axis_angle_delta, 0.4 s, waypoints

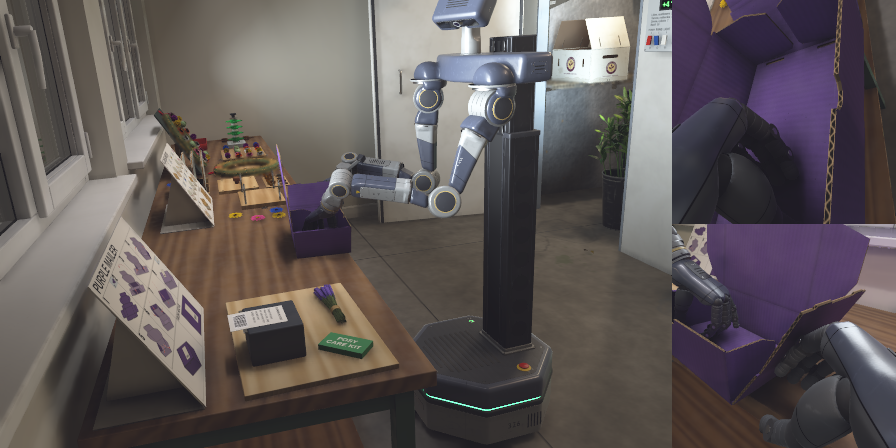R 452 -221 804, 14 65 -75, 89 24 38, 40, tips 15 19 124, 21 74 126, 4 75 126, -12 75 122, -27 76 109. L 545 2 753, 1 0 -100, -42 91 0, 37, tips 11 10 123, 20 -42 116, 5 -43 114, -11 -42 110, -32 -88 109. Base. Camera 932 1650 1346, -24 -92 -30, -96 27 -7

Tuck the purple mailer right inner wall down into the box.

right position: 2.0 0.6 1.8; rotation: -0.47 -0.66 0.58 16.1; gripper: 4.0; thumb: 0.0 0.1 0.0; index: 0.0 0.2 0.0; middle: 0.0 0.0 0.0; ring: 0.0 0.0 0.0; little: 0.0 0.0 0.0
left position: -0.2 0.2 -1.2; rotation: -0.98 -0.10 -0.17 1.9; gripper: 3.4; thumb: -0.1 -0.3 0.1; middle: 0.0 0.0 -0.1; ring: 0.0 0.0 0.0; little: 0.0 0.0 0.0
base: 0.0 0.0 0.0
